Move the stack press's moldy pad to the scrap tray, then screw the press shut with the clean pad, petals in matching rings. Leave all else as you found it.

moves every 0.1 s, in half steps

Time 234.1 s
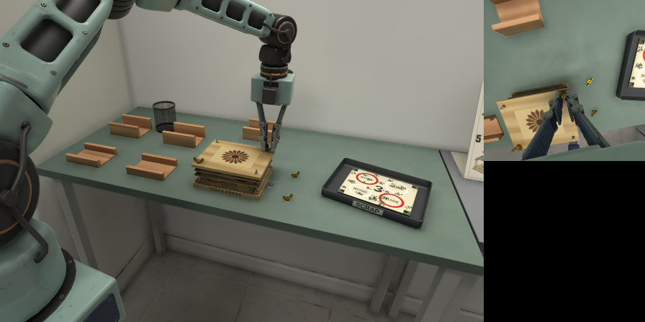C531 R516594437499600500596501473011e448499388

hold
hold
R496500502501506502511
hold
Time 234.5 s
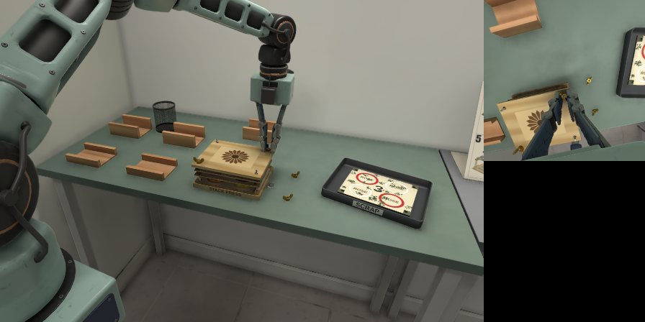C531 R516594437499600501596501471016e447499389

hold
hold
R500496500
R499474498
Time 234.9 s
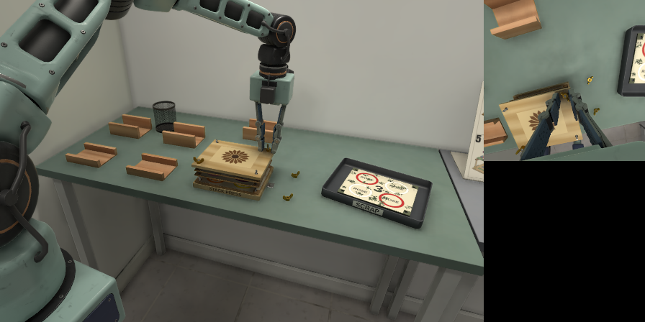C531 R515594437499600501595501470023e447499389

R500452496500496500500
R505458487500484500500
R508482479500472500500
R511496475498464501500
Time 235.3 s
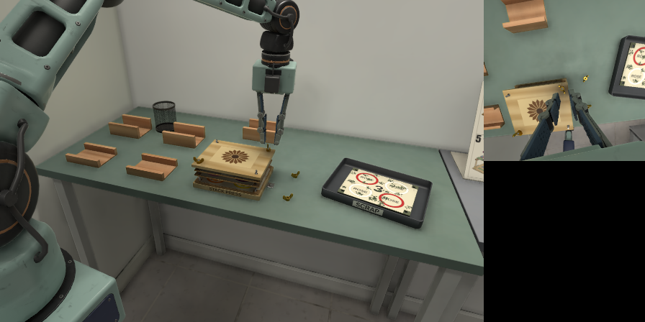C531 R516587434499600501599501484023e447494386

R510498474500462500500
R510500474500462500500
R509500472500462500500
R509500472500462500500
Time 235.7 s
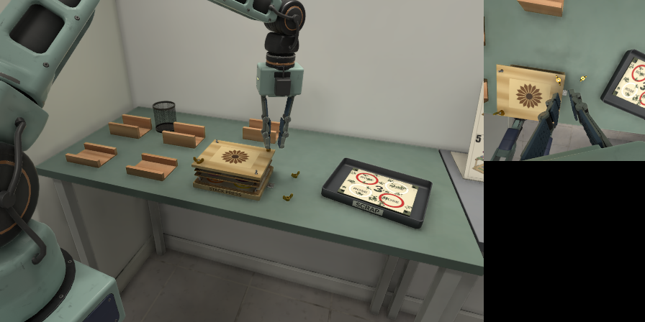C531 R519587428499600500599501514023e449490383

R509500472500462500500
R510500474500464500500
R510500474500464500500
R509500472500462500500
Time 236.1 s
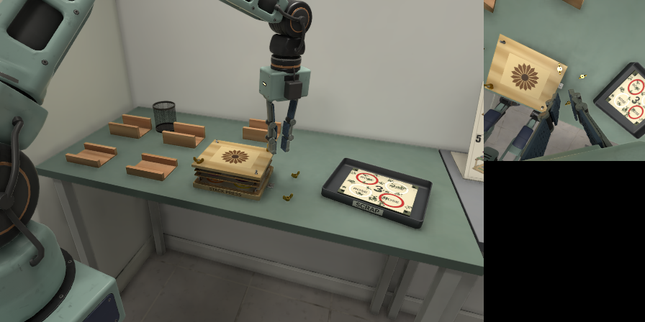C531 R521586422499600500591501541023e451487379

R509500472500462500500
R510500474500464500500
R508500474500464500500
R510500474500462500500
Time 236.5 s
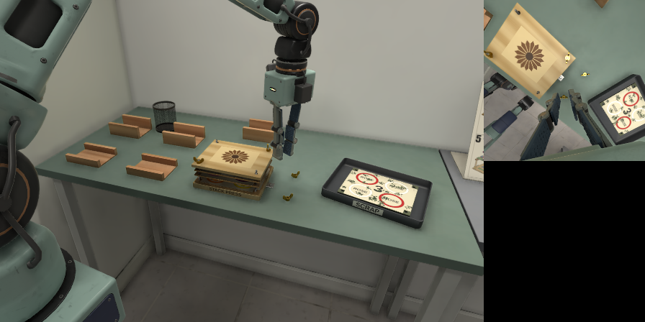C531 R523586416499600501576500565023e453483375

R510500474500462500500
R510500474500462500500
R508500474500462500500
R510500474500464500500
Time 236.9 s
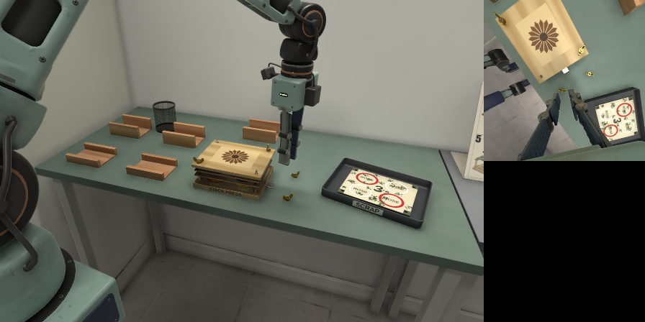C531 R525587410499600501554500584023e456480371

R508502474500464500500
R506508480500462500500
R505514487500462500500
R503520492500462500500
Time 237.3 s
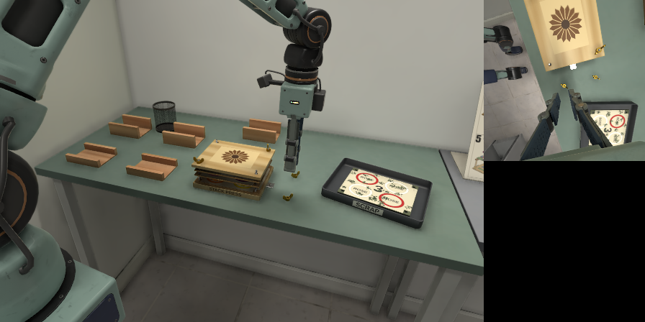C531 R526589407499600501528500596023e458479368

R501524497500462500500e507508506
R500528500500464500500e508510508
R498530501500464500500e512508503
R500528500500462500500e514506498
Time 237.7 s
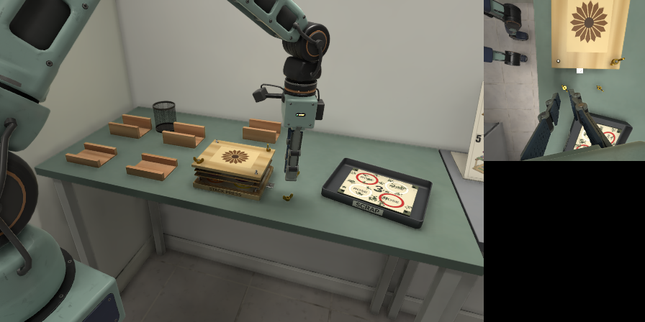C531 R526595406499600500500500600023e461480369

R500528500500462500500
R500528500500462500500
R500528500500464500500
R500526500500466500500
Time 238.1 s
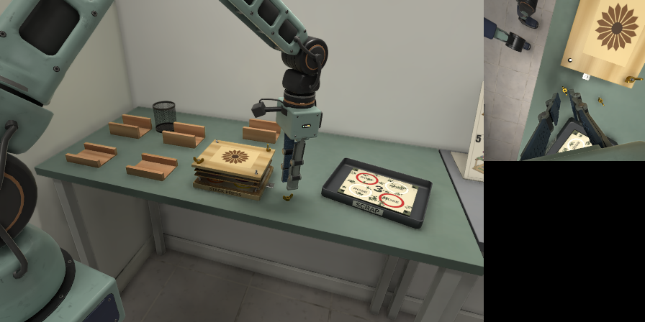C531 R526601406499600500472500596023e464482369

R500522500500472500500
R500514500500480500500
R500508500502488499500
R500504500
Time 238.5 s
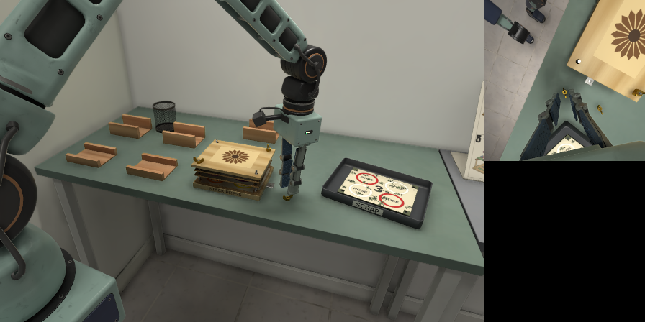C531 R526604406499600500459499591023e466483369

R500500500500498500500
hold
R500500500
R500502500
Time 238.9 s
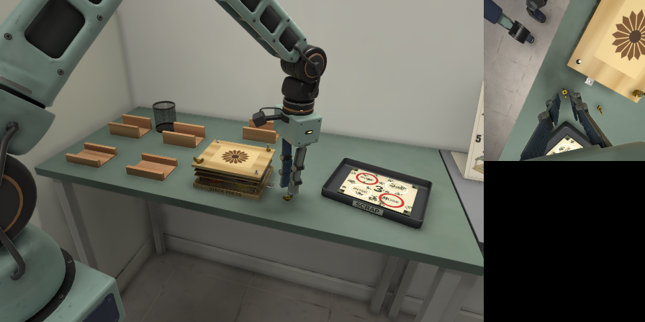C531 R526604406499600500459499591023e466483368

R500514500
R499526503
R499530503
R501528502
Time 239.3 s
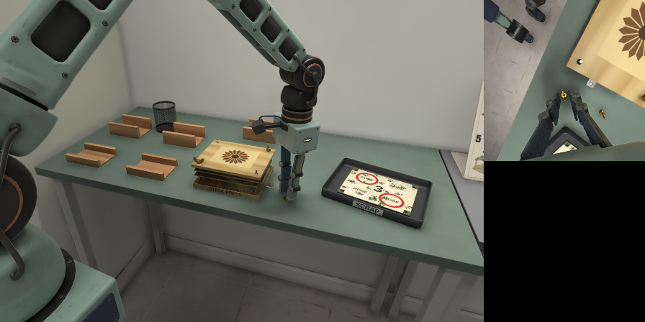C531 R526609407499600500459499591023e467485370

R502518499
R500512500
R500506500
hold
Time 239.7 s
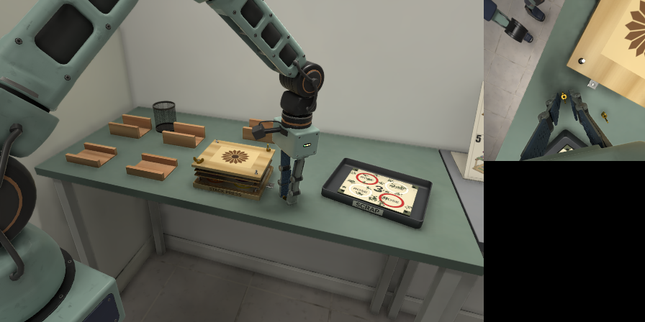C531 R526611407499600500459499591023e468487371

R500500500500502500490
R500500500500502500477
hold
hold
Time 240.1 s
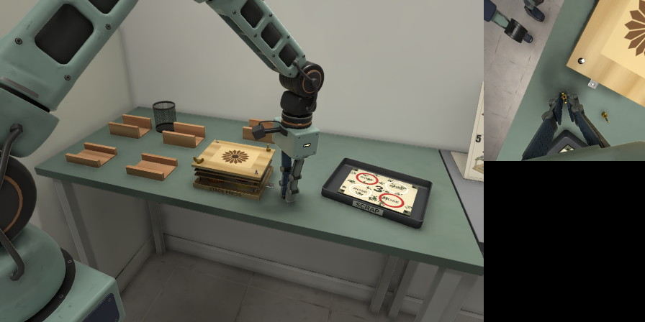C531 R526611407499600500460499591011e468487371

hold
hold
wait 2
R500490500500498500500
R500478500500496500500
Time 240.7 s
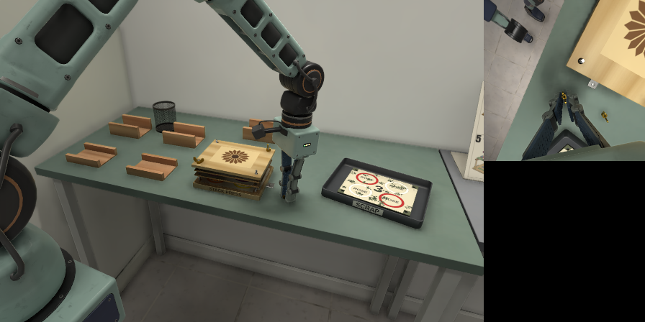C531 R526611407499600500459499591011e468486371

R500456500500492500500
R500438500500488500500
R498422501500484500500
R494420501500480500500
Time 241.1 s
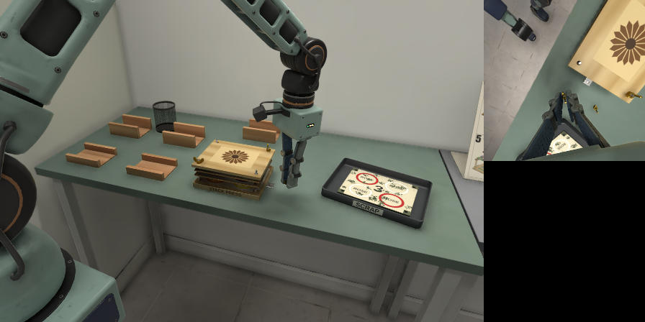C531 R526598407499600501452499587011e465480366

R483434501500476500500
R473454503498472501500
R465476505498470501500
R458490508500466500500
